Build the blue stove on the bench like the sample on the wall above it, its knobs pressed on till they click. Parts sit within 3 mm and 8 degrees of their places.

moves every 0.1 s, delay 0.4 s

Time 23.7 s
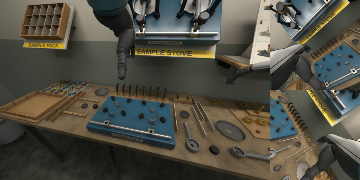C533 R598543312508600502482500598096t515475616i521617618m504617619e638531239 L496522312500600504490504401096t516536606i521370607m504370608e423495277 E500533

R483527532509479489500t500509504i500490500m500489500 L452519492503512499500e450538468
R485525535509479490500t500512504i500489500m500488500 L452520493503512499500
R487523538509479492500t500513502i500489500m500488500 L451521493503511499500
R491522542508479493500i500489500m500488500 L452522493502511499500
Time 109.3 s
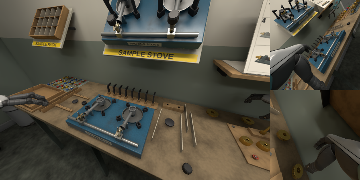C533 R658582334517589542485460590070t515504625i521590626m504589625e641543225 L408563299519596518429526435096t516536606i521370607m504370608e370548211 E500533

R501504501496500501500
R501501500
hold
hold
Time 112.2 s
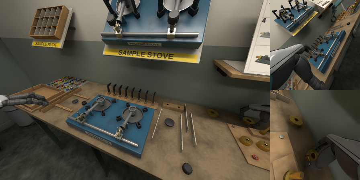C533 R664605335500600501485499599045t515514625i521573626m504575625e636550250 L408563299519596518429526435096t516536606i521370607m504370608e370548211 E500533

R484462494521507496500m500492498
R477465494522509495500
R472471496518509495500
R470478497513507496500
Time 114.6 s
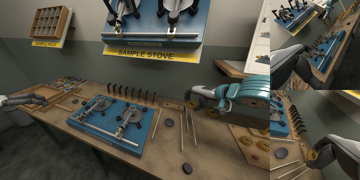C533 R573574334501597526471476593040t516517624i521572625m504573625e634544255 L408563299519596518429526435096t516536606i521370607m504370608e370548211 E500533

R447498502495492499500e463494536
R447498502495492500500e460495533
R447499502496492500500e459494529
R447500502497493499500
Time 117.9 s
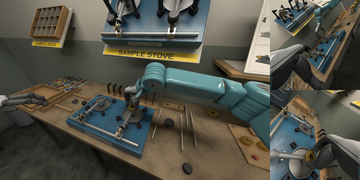C533 R500578336500600505438496578044t515515625i521573625m504574625e586540296 L408563299519596518429526435096t516536606i521370607m504370608e370548211 E500533

R554505494511505504500e553509462
R555504494511506504500e549511457
R555502495512507504500e545511452
R554498497514507504500e540508448
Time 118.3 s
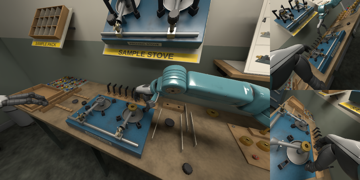C533 R515575334495599515442485580071t515503625i521589626m504589625e602542290 L408563299519596518429526435096t516536606i521370607m504370608e370548211 E500533

R554495499515507503500e534505446
R554494500515507503500e529501444
R553492501515507503500
R553491503515507502500
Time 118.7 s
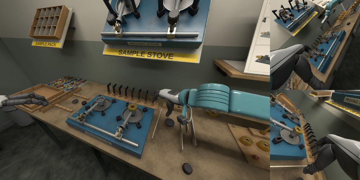C533 R539577332491594533451467581082t515498625i521595625m504595625e624547271 L408563299519596518429526435096t516536606i521370607m504370608e370548211 E500533

R553490504514507501500
R553491506513507501500
R553493508511506501500
R553495509508504500500
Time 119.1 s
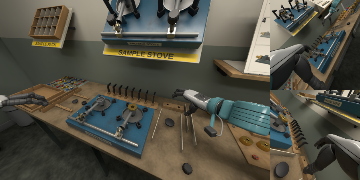C533 R562574333491583554461447575082t515498625i521595625m504595625e637548247 L408563299519596518429526435096t516536606i521370607m504370608e370548211 E500533

R553500512503502500500
R549504513499501500500
R535505511497501500500
R519505507496500500500
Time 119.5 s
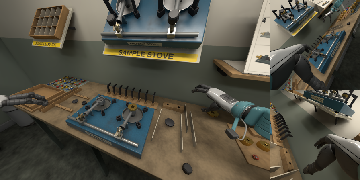C533 R585569336495571570469432567082t515498625i521595625m504595625e640545230 L408563299519596518429526435096t516536606i521370607m504370608e370548211 E500533

R511505505495499499500
R511505505496499499500
R512506505496499500500
R511505505496499500500
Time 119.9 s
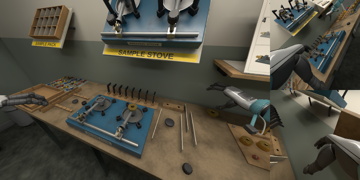C533 R605570341496571571471432567082t515498625i521595625m504595625e640543225 L408563299519596518429526435096t516536606i521370607m504370608e370548211 E500533

R511505505496499500500
R511505505496499500500
R513507506493499499500
R513510507491498499500
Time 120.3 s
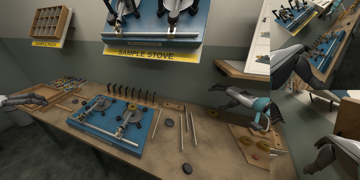C533 R611573343496575566469436571082t515498625i521595625m504595625e640542227 L408563299519596518429526435096t516536606i521370607m504370608e370548211 E500533

R512513507490497500500
R512513507490498499500
R512515507489498499500e496527518
R514522509484497498500e491535528
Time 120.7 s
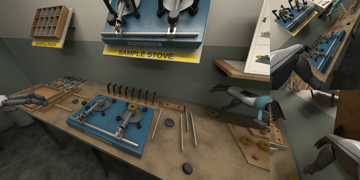C533 R615575345496579561469441574082t515498625i521595625m504595625e640542229 L408563299519596518429526435096t516536606i521370607m504370608e370548211 E500533

R514530510478497498500e486533539
R509527509479497498500
R504522505483498497500
R502514502489500498500
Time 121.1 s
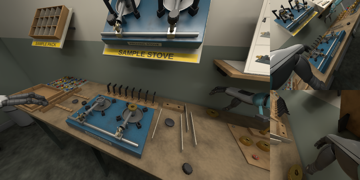C533 R620580348495587549465453581082t515498625i521595625m504595625e639551236 L408563299519596518429526435096t516536606i521370607m504370608e370548211 E500533

R500508501494500499500
R500505500497500499500
R500503500
hold
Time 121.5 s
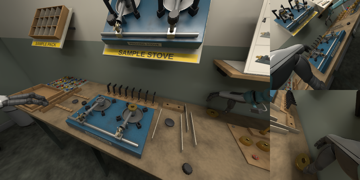C533 R625594351496598519460481590082t515498625i521595625m504595625e633562251 L408563299519596518429526435096t516536606i521370607m504370608e370548211 E500533

R500500500499500500500
hold
hold
hold
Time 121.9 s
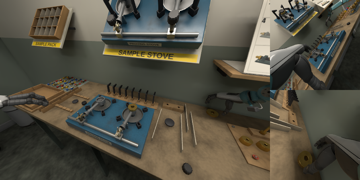C533 R625596351497599513460487591082t515498625i521595625m504595625e632563254 L408563299519596518429526435096t516536606i521370607m504370608e370548211 E500533

R499503499497500499500t500504500i500495500m500495500
R498507499494500498500
R497511499493500498500t500504500i500495500m500495500
R498513499493500498500t500504500i500495500m500495500
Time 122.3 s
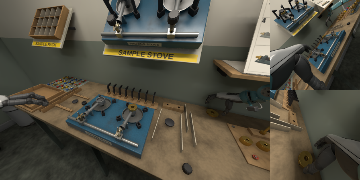C533 R625596351497599512460488591082t515498625i521595625m504595625e632563254 L408563299519596518429526435096t516536606i521370607m504370608e370548211 E500533

R499514499t500504500i500495500m500495500
R499513499498500499500t500504500i500495500m500495500
R499510499t500504500i500495500m500495500
R500506500t500504500i500495500m500495500
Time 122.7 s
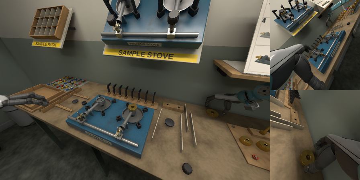C533 R625598350499600507460493591074t515502625i521591625m504590625e630563257 L408563299519596518429526435096t516536606i521370607m504370608e370548211 E500533

Rt500504500i500495500m500495500
Rt500504500i500495500m500495500
R500500500t500504500i500499500m500495500
Rt500502500i500499500m500499500
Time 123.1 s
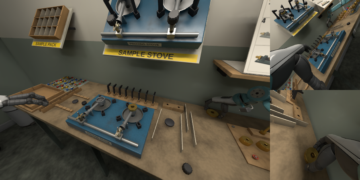C533 R624604349500600501460500591062t515507625i521584625m504584625e629564258 L408563299519596518429526435096t516536606i521370607m504370608e370548211 E500533

Rt500508499i500495499m500498499
Rt500513499i500491499m501497499
R500499500t501515499i500491499m501495499
R500496500501500501500t501516499i500489499m500494499
R499490500503501501500m500493499
R497477498510502503500
R493466496517503505500
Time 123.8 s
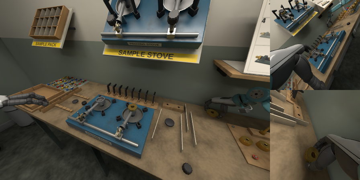C533 R624605350500600501460499591054t515511624i521579625m504579625e629565258 L408563299519596518429526435096t516536606i521370607m504370608e370548211 E500533

R488462494522504505500
R480463493523505505500
R469465492522504505500
R460468491519502504500
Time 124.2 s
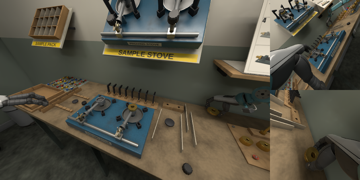C533 R623599349497599511462489592053t515511625i521579625m504578625e631564254 L408563299519596518429526435096t516536606i521370607m504370608e370548210 E500533

R453474490513500503500
R450480490507498503500
R449485490502496502500
R449488490499496500500e496516514
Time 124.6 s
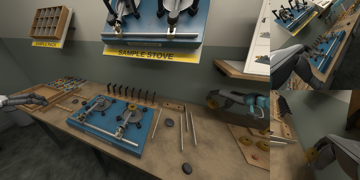C533 R613583348493590543469457585053t515510625i521578625m504578625e638555238 L408563299519596518429526435096t516536606i521370607m504370608e370548211 E500533

R448491491496495499500e492522524
R448493492494494499500
R447495492493494498500
R447496492492494498500
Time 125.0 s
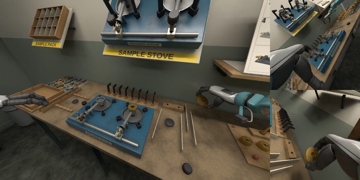C533 R591575343489586550467449580053t515510625i521578625m504578625e639552236 L408563299519596518429526435096t516536606i521370607m504370608e370548211 E500533

R447496492491493497500
R447497493491493497500
R447498494492494497500
R447498495492494497500
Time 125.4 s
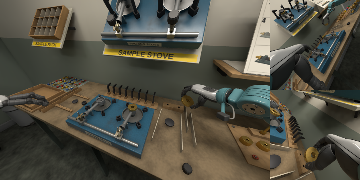C533 R568573339488590541460457581053t515510625i521578625m504578625e634563249 L408563299519596518429526435096t516536606i521370607m504370608e370548211 E500533

R447498495492494497500
R446498496492493497500
R446499497493494497500
R446499497494494496500
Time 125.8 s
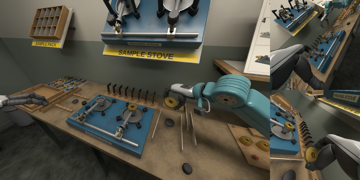C533 R548572336489595530451469582053t515510625i521578625m504578625e620569269 L408563299519596518429526435096t516536606i521370607m504370608e370548211 E500533

R446498498494494497500
R446498499494494497500
R447499499495494497500
R447499500496495497500e454485514
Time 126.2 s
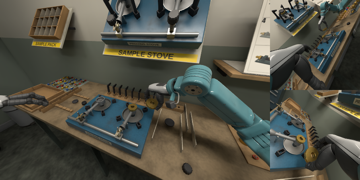C533 R522572333492598516442483579053t515510625i521578625m504578625e602567286 L408563299519597518429526435096t516536606i521370607m504370608e370548211 E500533

R447499501496495498500t502517498i499491499m500495499
R449498501496495498500
R461498500497496498500
R475499500
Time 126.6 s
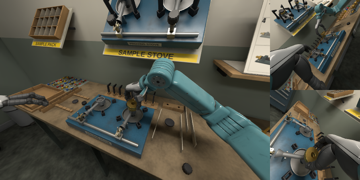C533 R499572333497600507434493575053t515510625i521578625m504578625e580563295 L408563299519597518429526435096t516536606i521370607m504370608e370548211 E500533

R488499501500499500500
hold
hold
R501499500500500501500t500516499i500490499
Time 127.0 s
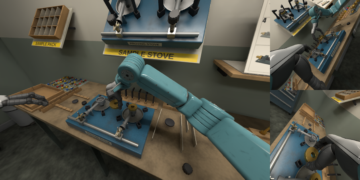C533 R480572332501600501429500571052t517511625i521579625m504578626e561556298 L408563299519596518429526435096t516536606i521370607m504370608e370548211 E500533

B500501500
B501506496
B502516490
Rt499516498 B503527482
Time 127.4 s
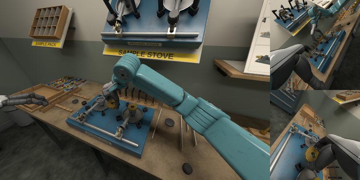C533 R477572333501600501429500570052t517511625i521579625m504578626e558556298 L408563299519596518429526435096t516536606i521370607m504370608e370548211 E500533

B504537476
B505546470
B506553465
B507558462
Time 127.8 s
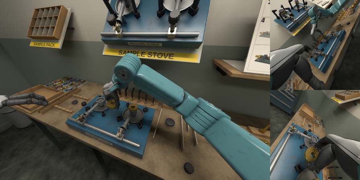C533 R477572333500600501429499570052t517511625i521579626m504578626e558556299 L408563299519597518429526435096t516536606i521370607m504370608e371548209 E500533

B508562459
B508563458
B508563458
B508561460
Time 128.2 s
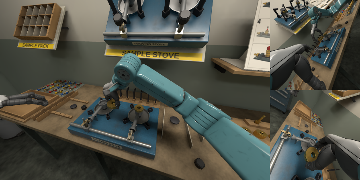C533 R478572333500600501429499570052t516511625i521579626m504578626e560556299 L408563299519596518429526435096t516536606i521370607m504370608e373548208 E500533

B507556463
B506550467
B505542472
B504533478
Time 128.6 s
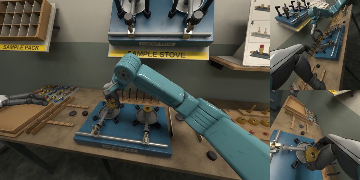C533 R478572333500600501429499570052t516511625i521579626m504578626e560556299 L408563299519596518429526435096t516536606i521370607m504370608e373548208 E500533

B503523484
B501513491
hold
hold
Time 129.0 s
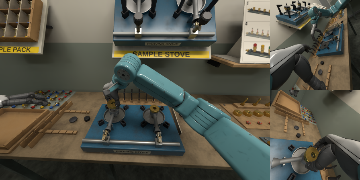C533 R478572333500600501429499570052t516511625i521579626m504578626e559556298 L408563299519596518429526435096t516536606i521370607m504370608e372548209 E500533

hold
hold
hold
hold
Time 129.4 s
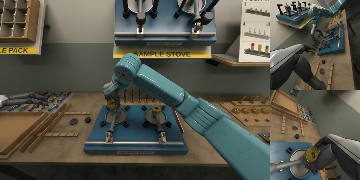C533 R478572333500600501429499570052t516511625i521579626m504578626e558556298 L408563299519596518429526435096t516536606i521370607m504370608e370548211 E500533

hold
R501504501
R502508501
R502508501
R501506501
